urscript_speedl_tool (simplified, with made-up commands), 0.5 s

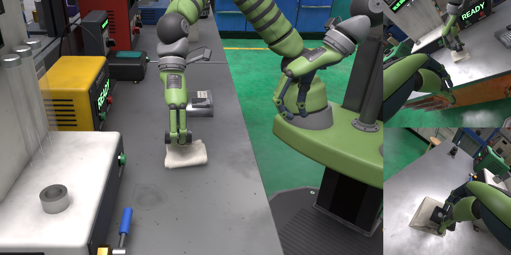R -26 446 717, 0 100 3, 1 3 -100, 35, tips 15 17 147, 23 68 143, 6 68 144. L 241 358 676, 0 100 0, 98 0 22, 22, tips 15 -22 147, 23 -59 144, 6 -59 144. Camera 503, 1 51 86, 100 -2 0

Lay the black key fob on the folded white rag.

right: speedl(in_tool([0.007, 0.001, 0.059, -0.02, -0.01, -0.06]), a=5)
right: rq_move(211)
right: set_thumb([0.000, 0.000, 0.000])
right: set_index([0.000, 0.000, 0.000])
right: set_middle([0.000, 0.000, 0.000])
left: speedl(in_tool([0.000, 0.000, 0.000, 0.00, 0.00, 0.00]), a=5)
left: rq_move(208)
left: set_thumb([0.000, 0.000, 0.000])
left: set_index([0.000, 0.000, 0.000])
left: set_middle([0.000, 0.000, 0.000])
